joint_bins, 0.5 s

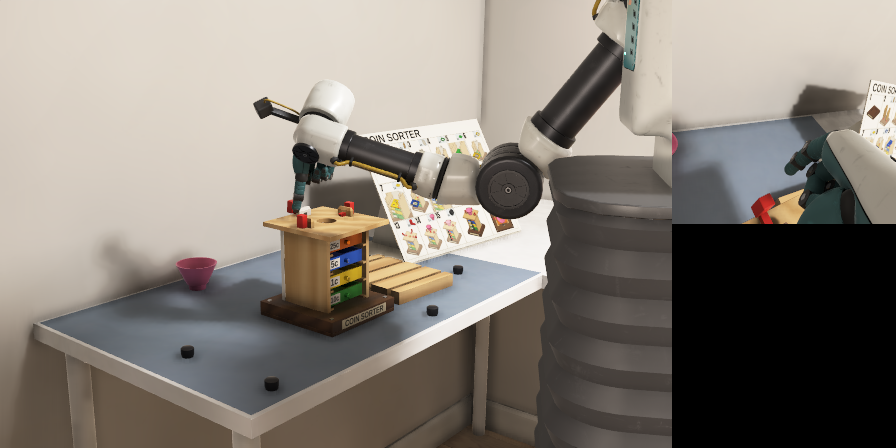R joints 29 7 77 -36 -83 77, 562 -403 208, 24 -11 -96, 18 -97 16, 52, tips 15 1 125, 15 92 125, 7 44 74, -10 40 66, -21 39 60. Torso joints 443. Base. Camera 209 998 516, 19 -95 -24, -98 -20 -1

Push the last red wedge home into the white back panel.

118 133 145 144 140 93 137 128 128 128 128 128 128 128 128 128 128 128 128 128 128 128 128 128 128 128
